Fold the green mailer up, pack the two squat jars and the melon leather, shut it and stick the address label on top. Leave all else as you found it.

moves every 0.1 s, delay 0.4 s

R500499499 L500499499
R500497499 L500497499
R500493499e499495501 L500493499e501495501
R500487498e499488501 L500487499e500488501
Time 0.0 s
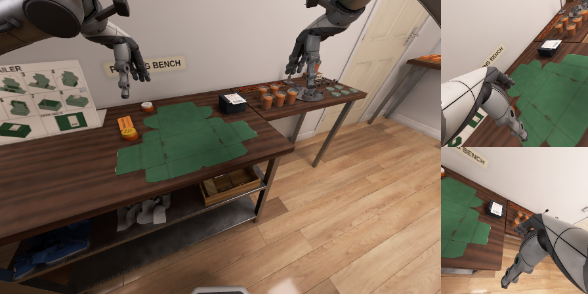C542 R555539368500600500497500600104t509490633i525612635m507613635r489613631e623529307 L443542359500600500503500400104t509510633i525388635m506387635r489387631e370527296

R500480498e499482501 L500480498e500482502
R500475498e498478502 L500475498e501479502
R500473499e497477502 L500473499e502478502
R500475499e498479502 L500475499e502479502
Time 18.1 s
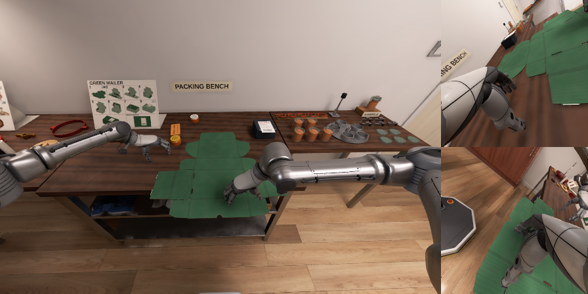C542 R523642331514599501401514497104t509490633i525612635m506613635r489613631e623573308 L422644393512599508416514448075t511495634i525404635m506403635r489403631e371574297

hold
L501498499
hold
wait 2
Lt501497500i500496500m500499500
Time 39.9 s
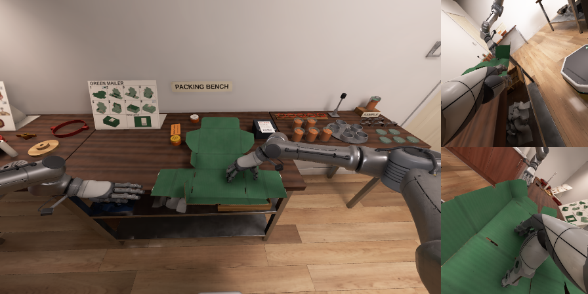C541 R525649362497600502400497497104t509491633i525612635m506612636r488614631e618576313 L393656335521597514404523486039t531395601i529345604m505334610r481343605e348561259

L543502505508501498500
L533490505506502498500
Rm499500501 L517482504503503498500
L504475505501504499500
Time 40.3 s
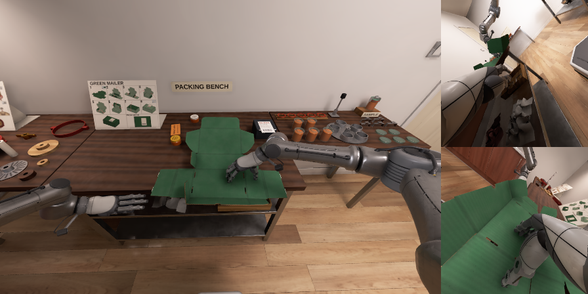C541 R525649362497600501400497497104t509491633i525612635m507612635r488614631e618576313 L397675336528591531406533489039t531395601i529345604m505334610r481343605e351582254

L502470511499505500500
L507466519497506501500e500482522
L512464522493507501500e503480531
L513462520489507501500
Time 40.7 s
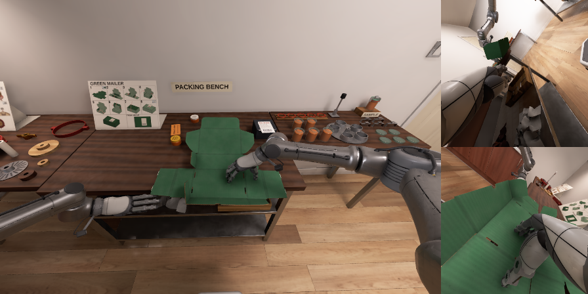C541 R525649362497600501400497497104t509491633i525612635m506612635r488614631e618576313 L410671338532587538407536495039t531395601i529345604m505334610r481344605e351585253

L513460515487507501500m499499498
L512459509486508501500m499499498
L516459504485506503500m498499498
L525460500485503506500m499498497e505474522
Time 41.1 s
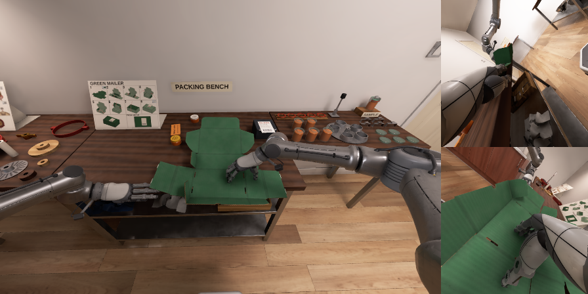C541 R525649362497600501400497497104t509491633i525612635m506612635r488614631e618576313 L412659344534589531406535501039t531395601i529345604m505334611r481344606e351578261

Rm500500502 L532462498489500510500
L536465499495499512500m499498498
Rm500501502 L538469499499500514500m499497497
L540474499500500515500
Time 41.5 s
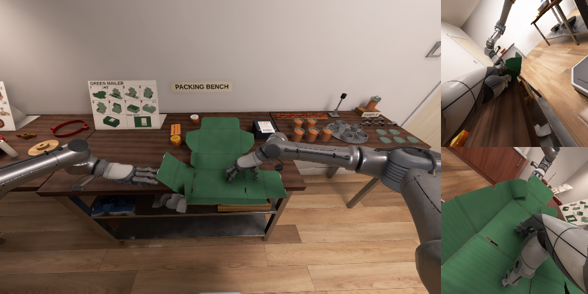C541 R525649362497600501400497497104t509491633i525612635m506612635r488614631e618576313 L418642348533594509406533504038t531395601i529345604m505336612r481344605e353571271

L543478499500500515500m500498498
L544483499500500516500
Rm500501501 L544489499501500516500m501499499e525490538
L544495499501500516500
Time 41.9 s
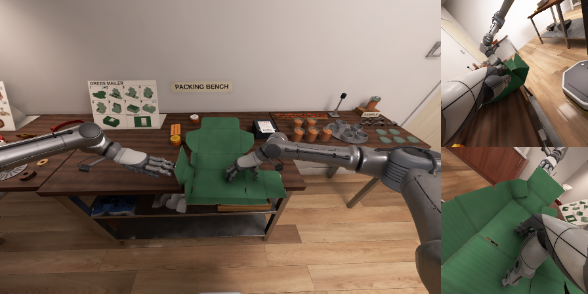C541 R525649362497600501400497497104t509491633i525612635m507612636r488614631e618576313 L431628347516599500401516501039t531395601i529345604m504335611r481344605e355559279

L543501499501500516500
L541506499500500516500
Rm499501500 L536509499500500515500
L528509499501500514500
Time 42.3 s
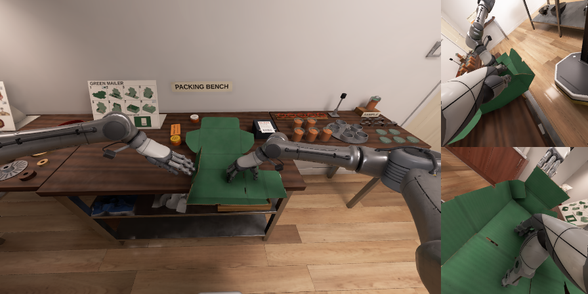C541 R525649362497600501400497497104t509491633i525612635m507613636r488614631e618576313 L450620347489599500401489501039t531395601i529345604m504334610r481344605e367553297

L521511499501500514500
L516515499500500513500
L509515500500500511500
L500511500500500509500
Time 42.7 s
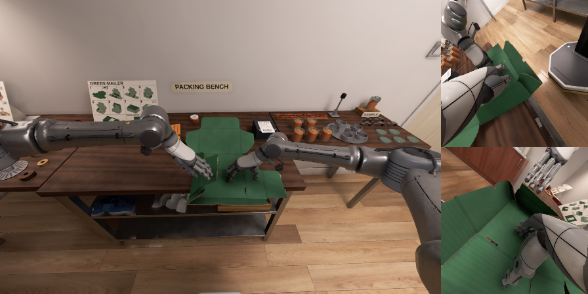C541 R525649362497600501400497497104t509491633i525612635m507613636r488614631e617576313 L464622346469595500405469501039t531395601i529345604m505334610r481344605e379553310

L493506500500500507500
L489504500500500506500m500501501
L489503500500500504500m500502503
Rm500500502 Lm500504504
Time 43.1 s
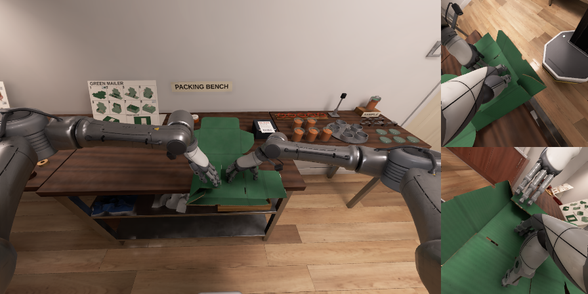C541 R525649362497600501400498497104t509492633i525612635m506613635r488614631e617576313 L470627346452587501413452501039t531395601i529345604m505334609r481344605e392555319

L493491500500500498500m500504505e492492496
Re497505501 L485473500500500493500m500506507e477482486
L477464500500500488500
L472468500499500485500m499504505
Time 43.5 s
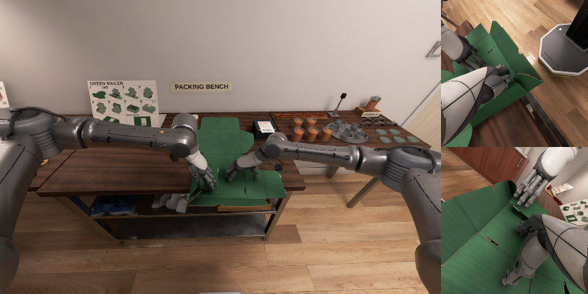C541 R525649362498600501400498497104t509492633i525612635m506613635r488614631e617576313 L467629346445583501417445501041t531395601i529345604m505331606r481344605e393554320

L468475501499500485500
Rm500499501 L465479503499499486500m500502502
L462481506499498489500
L459482510500498492500m500499498
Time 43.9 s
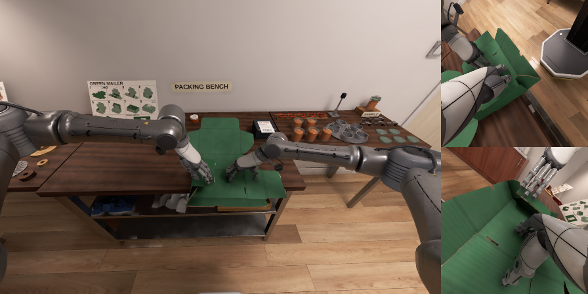C541 R525649362497600501400497497104t509492633i525612635m507613635r488614631e617576313 L461620346453588501412453501039t531395601i529345604m505334610r481344605e384549314

L457484511500497494500m500497497
L457487510500496494500
Rm499500501 L467492506500496496500e488493481
L484497503
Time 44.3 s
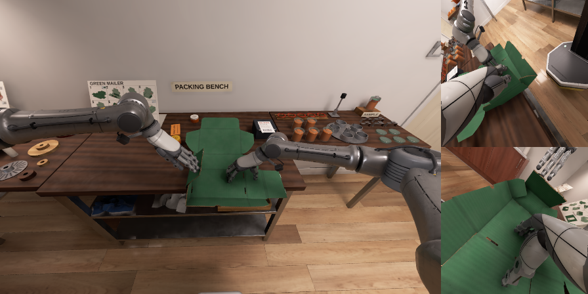C541 R525649362497600501400497497104t509491633i525612635m507613635r488614631e618576313 L448611348473596500404473500037t531395601i529345604m504337613r481344605e369545299

hold
hold
L501499500500500500500
hold
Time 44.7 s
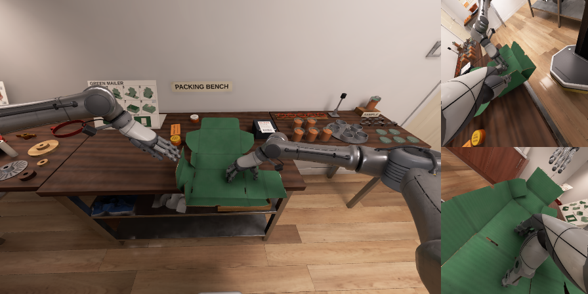C541 R525649362497600501400497497104t509491633i525612635m507613635r488614631e618576313 L432606351481598500402481496039t531395601i529345604m504334610r481344605e361542287

hold
L501500500
hold
hold
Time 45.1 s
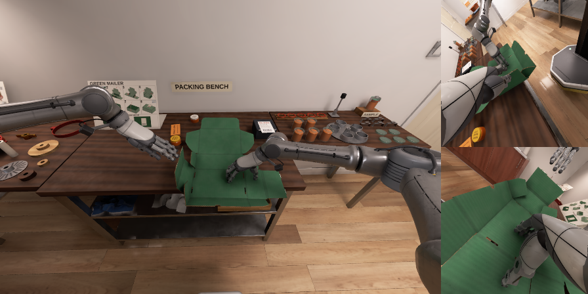C541 R525649362497600501400497497104t509491633i525612635m506613635r488614631e617576313 L431606352481598499402481495039t531395601i529345604m504334610r481344605e360542287

L486505499500494496500
L472511499501489492500
L464514498501487490500
Rm500500502 L467513498502487490500
L480508499501492494500
Rm500500502 L494503499500497498500
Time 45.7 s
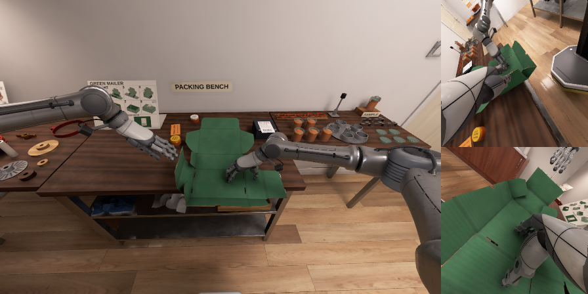C541 R525649362497600501400497497104t509491633i525612635m506613635r488614631e617576313 L429606352483599499402483492039t531395601i529345604m504334610r481344605e359542285

hold
L501500500
hold
Rm500500501
